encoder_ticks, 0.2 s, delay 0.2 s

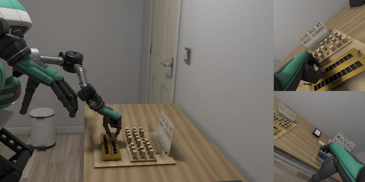R joints -35 70 87 117 90 -98 7, 338 -480 339, 0 0 -100, 100 0 0, 96, tips 15 -12 123, 21 106 124, 4 106 125, -13 107 122, -28 104 102. L joints 91 28 -102 106 40 -78 94, 516 23 56, 4 2 -100, -99 -9 -5, 2, tips 15 -35 124, 16 -59 125, 6 -45 63, -11 -43 56, -22 -42 50. Torso joints 240. Base. Camera 470 -1180 579, 11 96 -26, 99 -11 4
1648,2844,3038,3380,3071,937,2129,96,15,-12,123,21,106,124,4,106,125,-13,107,122,-28,104,102,3082,2370,893,3257,2498,1162,3114,2,15,-35,124,16,-59,125,6,-45,63,-11,-43,56,-22,-42,50,240,0,0,2048

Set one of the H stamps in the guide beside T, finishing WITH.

1648,2844,3038,3380,3071,937,2129,96,15,-12,123,21,106,124,4,106,125,-13,107,122,-28,104,102,3075,2367,889,3252,2490,1166,3117,5,15,-33,124,16,-60,125,6,-44,63,-11,-43,55,-22,-41,51,240,0,0,2048
